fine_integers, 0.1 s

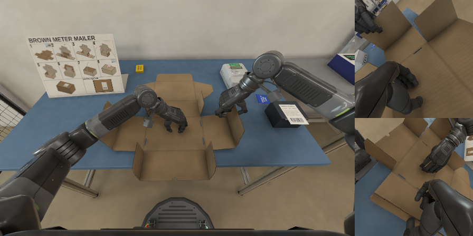R 432 -215 973, 1 -28 -96, -1 96 -28, 27, tips 16 15 107, 17 70 108, 7 44 72, -10 41 62, -22 40 57. L 427 9 877, 0 0 -100, -1 100 0, 26, tips 15 -26 124, 21 -65 125, 4 -67 125, -12 -69 122, -27 -71 109. Base. Head 0 50. Camera 78 -1 1401, 63 0 -78, 0 -100 0
43151,-21451,97273,-234,31025,-4357,2662,1563,1520,10716,1685,6984,10798,652,4381,7223,-964,4072,6225,-2171,3967,5723,42670,904,87730,-205,31389,57,2558,1517,-2581,12422,2082,-6536,12491,383,-6744,12514,-1199,-6928,12166,-2747,-7084,10943,0,0,0,9,8711

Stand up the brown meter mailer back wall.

43206,-23164,100281,-247,31276,-2859,2415,1640,1774,10693,1681,6995,10794,653,4368,7443,-961,4050,6355,-2171,3967,5923,42500,1051,86283,-221,31470,-5,2648,1541,-2630,12470,2081,-6741,12544,368,-6820,12563,-1202,-6946,12172,-2739,-7069,10942,0,2,-1,14,8708
